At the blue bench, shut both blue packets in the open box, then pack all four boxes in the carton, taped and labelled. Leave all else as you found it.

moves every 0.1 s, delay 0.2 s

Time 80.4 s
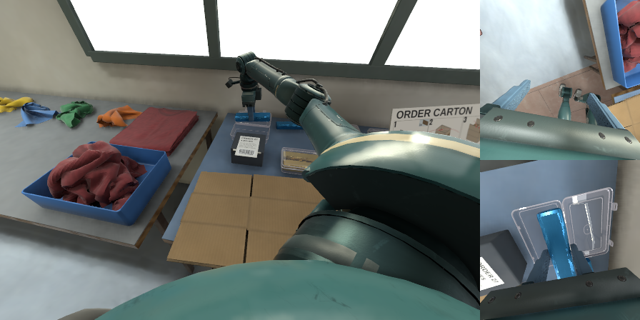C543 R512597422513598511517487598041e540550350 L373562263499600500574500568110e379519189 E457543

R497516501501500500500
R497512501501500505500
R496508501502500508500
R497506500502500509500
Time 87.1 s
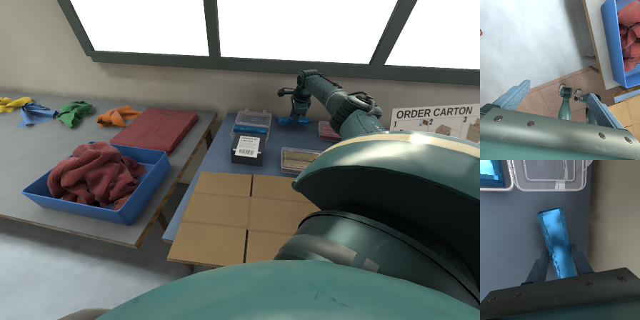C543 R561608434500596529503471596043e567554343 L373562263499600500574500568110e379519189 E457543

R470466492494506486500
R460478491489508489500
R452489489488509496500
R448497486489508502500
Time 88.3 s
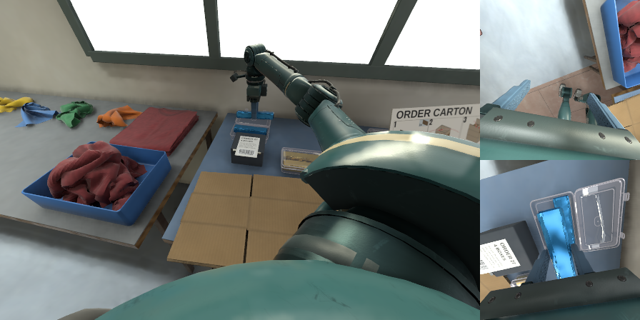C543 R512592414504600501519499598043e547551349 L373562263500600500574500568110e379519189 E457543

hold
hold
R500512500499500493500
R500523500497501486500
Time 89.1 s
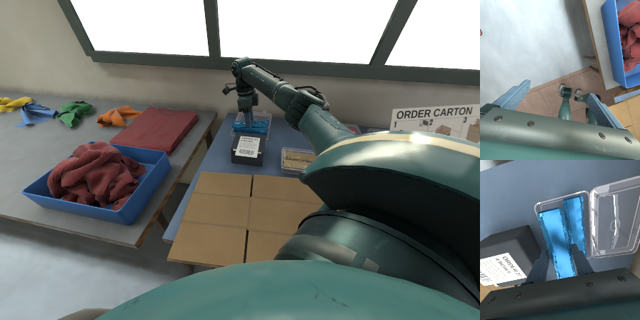C543 R509602411518598496521500598043e540553349 L373562263500600500574500568110e379519189 E457543

R496512501501500505500
R496507501502500508500
R498506501503500510500
R500506500502500509500
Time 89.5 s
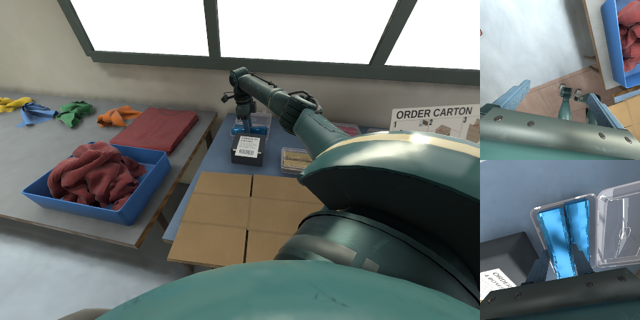C543 R508608411517599496521500598043e536556349 L373562263499600500574500568110e379519189 E457543

R501503499501500506500
hold
R500500500
hold
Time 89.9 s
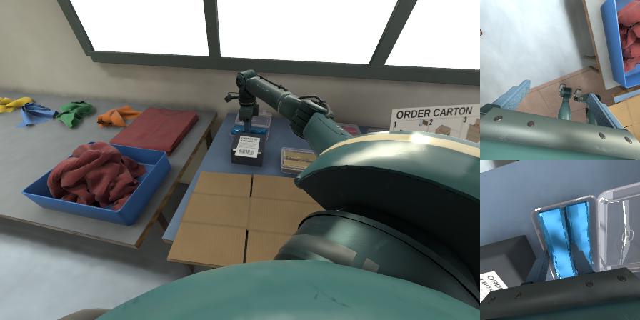C543 R508610411506600499521500598043e544559348 L373562263500600500574500568110e379519189 E457543

R500500500500500500510
R500500500500500500509
hold
R500500500
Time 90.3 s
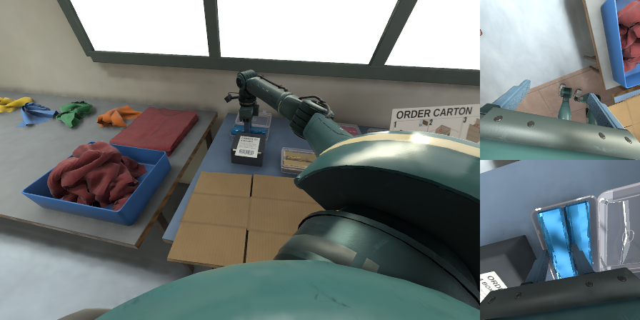C543 R508610412506600499521500598048e544559348 L373562263500600500574500568110e379519189 E457543

hold
hold
hold
R500490500
R500481500
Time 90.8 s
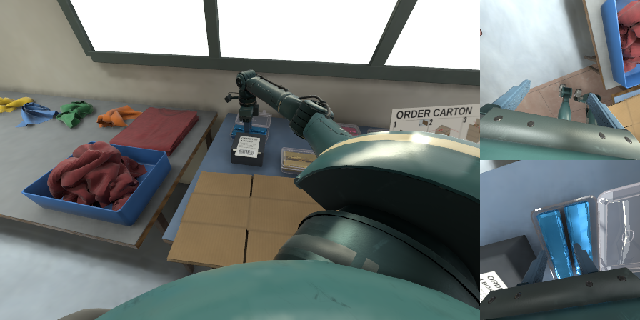C543 R508610412506600499521500598052e544559348 L373562263499600500574500568110e379519189 E457543

R500477500
R500476500501502500540
R500471498506509499540
R501465497512516497540
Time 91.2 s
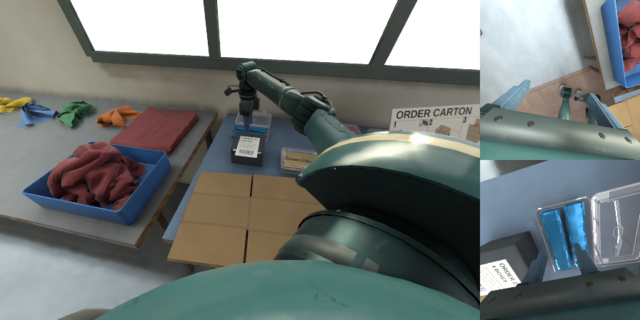C543 R508602412506600499521500598052e544556348 L373562263499600500574500568110e379519189 E457543

R502461499516522498540e522490497
R502459503519525501538
R503457511520529504500
R502456521521532509500
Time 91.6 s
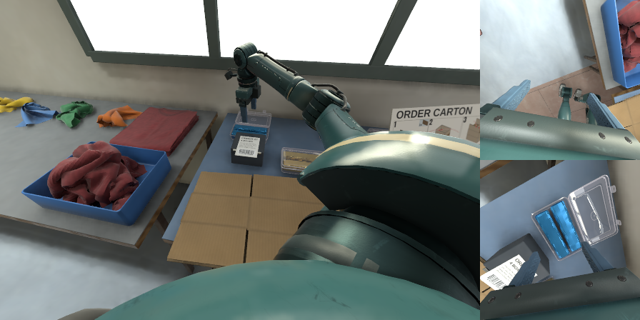C543 R508586411510598517546480587086e551552348 L373562263500600500574500568110e379519189 E457543

R499462533520533516500
R496471542518532523500
R493484548513530529500
R491495551507529533500
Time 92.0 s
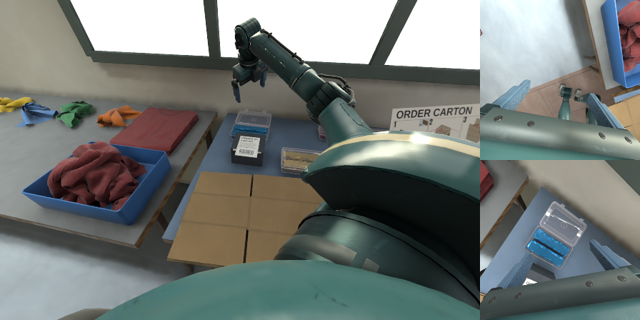C543 R508568423507591542584472546110e553549348 L373562264499600501574500568110e379519189 E457543

R491505547503527536500
R494512539500526537500
R503517529497525537500
R511520519496525537500
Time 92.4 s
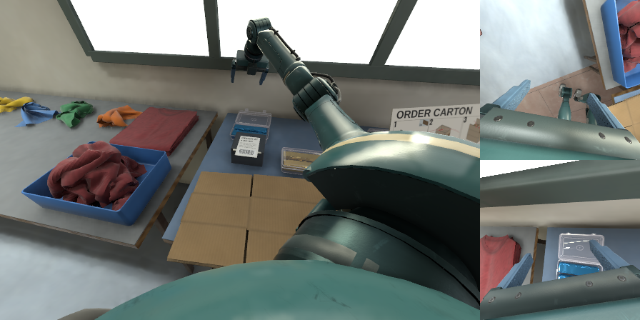C543 R505567443483584551598518504110e544547350 L373562263499600501574500568110e379519189 E457543

R524522507496524534500
R536521498496522531500e552532486
R541517491497518525500
R541514488498514519500
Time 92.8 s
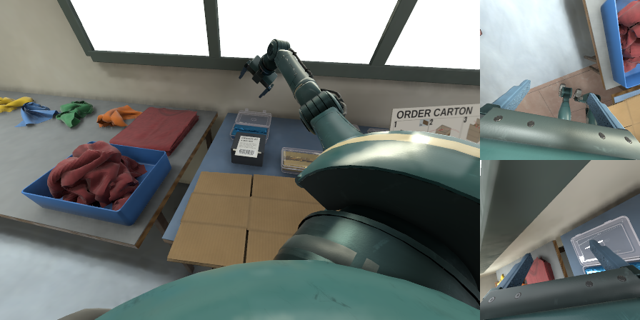C543 R512576449461572557570563468110e549554348 L373562263500600501574500568110e379519189 E457543

R538512487499511515500
R534510487499509512500
R527507490499506508500
R518505493500504505500
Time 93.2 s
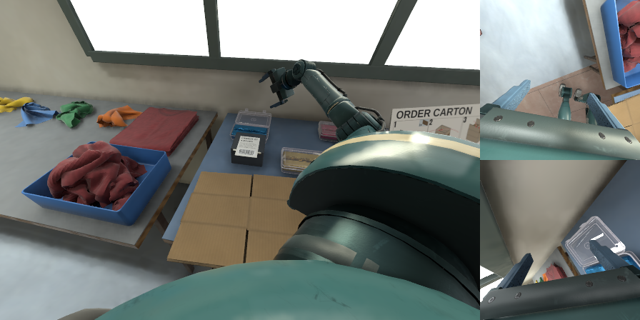C543 R530582444455562564541579454110e572563338 L373562263500600501574500568110e379519189 E457543

R509504496
hold
hold
R500501500499500500500
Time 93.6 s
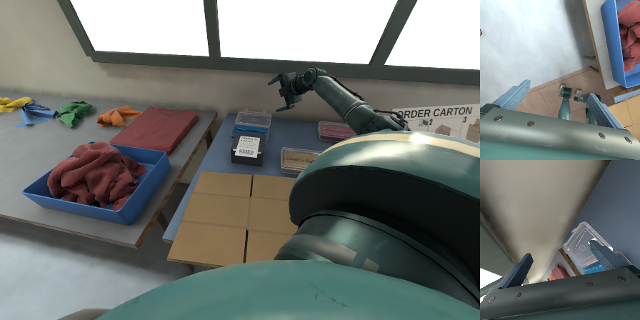C543 R537584441454558567534581452110e582561333 L373562263500600501574500568110e379519189 E457543

hold
hold
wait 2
R499511503
R498523506
